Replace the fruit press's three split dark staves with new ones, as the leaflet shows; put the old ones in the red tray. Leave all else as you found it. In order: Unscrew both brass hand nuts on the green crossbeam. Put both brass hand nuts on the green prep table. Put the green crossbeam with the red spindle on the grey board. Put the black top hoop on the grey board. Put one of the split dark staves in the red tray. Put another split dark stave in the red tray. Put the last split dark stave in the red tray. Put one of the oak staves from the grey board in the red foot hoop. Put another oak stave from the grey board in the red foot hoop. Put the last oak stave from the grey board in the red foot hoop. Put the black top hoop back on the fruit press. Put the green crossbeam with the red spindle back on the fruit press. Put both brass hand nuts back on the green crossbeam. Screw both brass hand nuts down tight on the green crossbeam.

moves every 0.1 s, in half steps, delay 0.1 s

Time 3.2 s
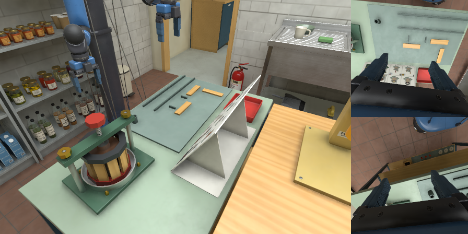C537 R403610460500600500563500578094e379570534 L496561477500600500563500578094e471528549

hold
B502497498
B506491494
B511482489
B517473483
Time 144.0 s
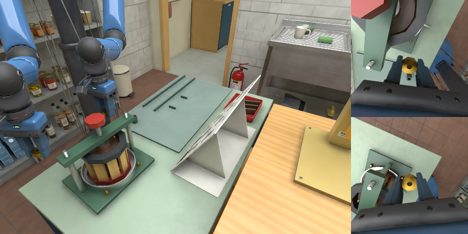C537 R406603352497600497400497495032e370563424 L441604402500600499410500543032e435564481

R587454490507456496500 L580450474498446501500
R578490494502466499500 L573488478504446500500
R549514497499480498500 L547514486504464500500
R520524498 L519524493502486499500
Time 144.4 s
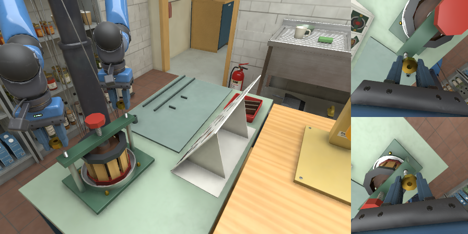C537 R423596350499600500406500465032e380552416 L457596396500600500400500506032e443557473

R503516501 L500516500
L497502502
hold
hold
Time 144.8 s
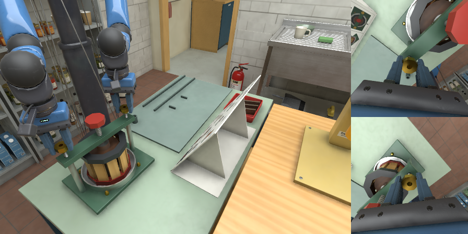C537 R424598350500600500407500464032e381551416 L458599396500600500400500503032e444557473

hold
hold
R500500500
R500500500
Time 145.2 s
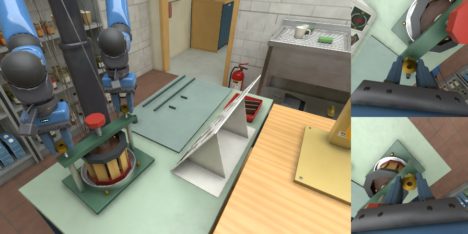C537 R425599350500600500407500464032e381551416 L459599396500600500400500503032e444557473

L498498501
hold
R501498502
hold
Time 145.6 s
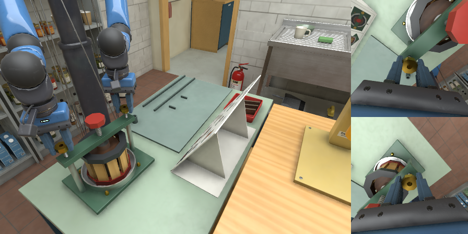C537 R425599350500600500407500464032e381551416 L458599396500600500400500503032e444557473

L500500500
R500500500 L500502500
R500502500 L498504501
R498506501 L499508503
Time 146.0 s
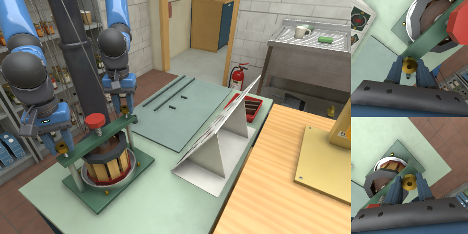C537 R425599350500600500407500464032e382551416 L458599396500600500400500503032e444557473

R499510503 L499510503
R499512503 L501510502
R499510503 L501508502
L500504500
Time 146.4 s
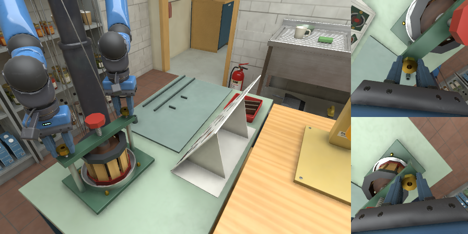C537 R425601350500600500407500464032e381552417 L458602396500600500400500503032e444557473

hold
hold
R499502503500544500500 L503502501500544500500
R499502503500586500500 L503502501500586500500
R499502503500600500500 L503502501500600500500
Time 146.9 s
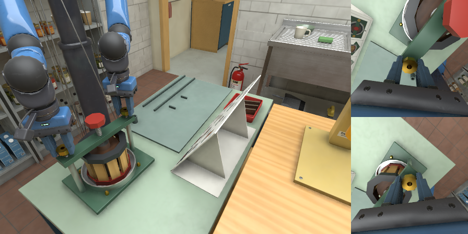C537 R425601350500600500401500487032e381552417 L458602396500600500403500526032e444557473

R502502503500602500500 L503502501500602500500
R502502503500602500500 L503502501500602500500
R502502503500602500500 L502502499500602500500
R502502503500602500500 L502502499500602500500
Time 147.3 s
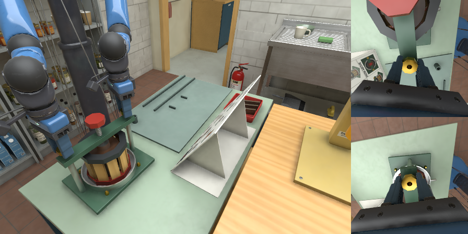C537 R424601350500600500420500560032e381552417 L458602396500600500449500586032e444557473

R504502502500602500500 L502502499500602500500
R504502502500602500500 L502502499500602500500
R504502502500602500500 L503502498500602500500
R503502501500602500500 L503502498500602500500
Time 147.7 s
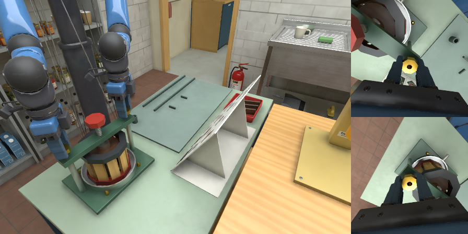C537 R424601350500600500485500599032e381552417 L458602396500600500524500597032e444557473

R503502501500602500500 L503502498500602500500
R504502500500602500500 L503502498500602500500
R504502500500602500500 L503502498500604500500
R504502500500600500500 L503502498500604500500
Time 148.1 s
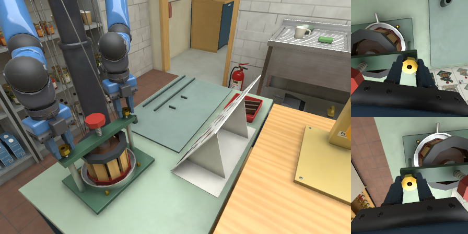C537 R424602350500600500560500580032e381552417 L458602396500600500585500552032e444557473

R503502498500600500500 L502502496500602500500
R503502498500602500500 L502502496500602500500
R503502498500602500500 L501502497500602500500
R503502498500600500500 L501502497500602500500
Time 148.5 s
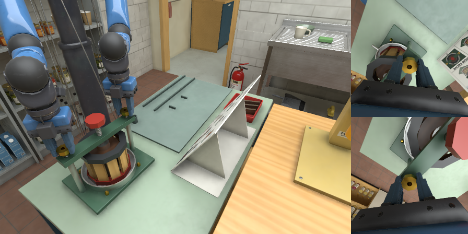C537 R424602351500600500599500515032e381552417 L458602396500600500597500476032e444557473

R501502497500600500500 L501502497500602500500
R501502497500602500500 L501502497500602500500
R501502497500602500500 L501502497500602500500
R501502497500602500500 L501502497500602500500
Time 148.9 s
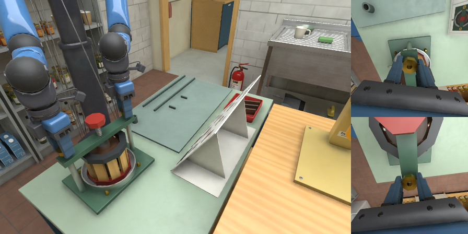C537 R425602351500600500581500441032e381552417 L458602396500600500552500415032e444557474

R499502498500602500500 L501502497500602500500
R499502498500600500500 L502502499500600500500
R499502498500600500500 L502502499500600500500
R500502500498602501500 L500502500500600500500
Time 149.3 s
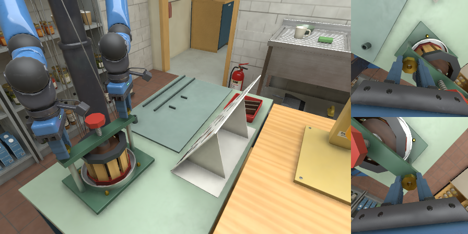C537 R425602350500600500516500401032e381552417 L458602396500600500477500403032e444557473

R498502501500602500500 L500502500500602500500
R498502501500600500500 L500502500500602500500
R498502501500594500514 L500504500500594500514
R498502501500558500511 L500504500500558500511
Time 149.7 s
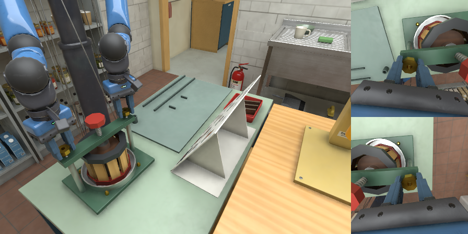C537 R425602350500600500442500418032e381552417 L458602396500600500415500447032e444557474

hold
R499502503501502502500 L500502500500502500500
L500500500
hold
